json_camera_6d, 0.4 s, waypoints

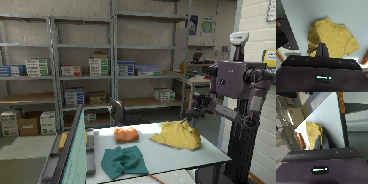R 393 277 1559, -79 58 18, 61 78 17, 4. L 393 241 1240, -12 97 19, -99 -10 -11, 0. Base. Camera 662, 2 -97 -24
{"right": {"position": [0.393, 0.277, 1.559], "rotation": [0.040, -0.246, 0.968, 0.608, 0.775, 0.172], "gripper": 0.004}, "left": {"position": [0.393, 0.241, 1.240], "rotation": [0.090, 0.204, -0.975, -0.989, -0.098, -0.112], "gripper": 0.000}, "base": [0.000, 0.000, 0.000]}

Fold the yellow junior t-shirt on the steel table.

{"right": {"position": [0.398, 0.279, 1.566], "rotation": [0.089, -0.246, 0.965, 0.582, 0.799, 0.150], "gripper": 0.000}, "left": {"position": [0.337, 0.262, 1.248], "rotation": [0.027, 0.211, -0.977, -1.000, 0.005, -0.027], "gripper": 0.001}, "base": [0.000, 0.000, 0.001]}
